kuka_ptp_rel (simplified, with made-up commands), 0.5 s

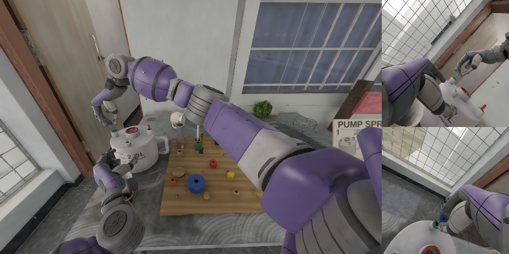R joints 125 32 -69 56 86 -72 -13, 712 -188 203, -1 0 -100, 83 56 -1, 14, tips 15 31 124, 24 61 126, 6 60 125, -10 43 56. L joints 87 11 -83 106 -35 -75 158, 560 -159 148, 61 -78 -13, -79 -59 -19, 41, tips 15 -8 125, 15 -86 126, 6 -44 75, -10 -40 66. Torso joints 288. Base. Head -48 31. Camera 182 -67 444, 58 -64 -51, -74 -67 0

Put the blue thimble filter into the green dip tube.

R: PTP_REL {A1 -2.24, A2 2.01, A3 0.94, A4 2.92, A5 0.32, A6 2.61, A7 0.61}
R: GRIP(0.6)
L: PTP_REL {A1 0.00, A2 0.05, A3 0.02, A4 0.01, A5 0.01, A6 0.04, A7 0.03}
L: GRIP(41.0)
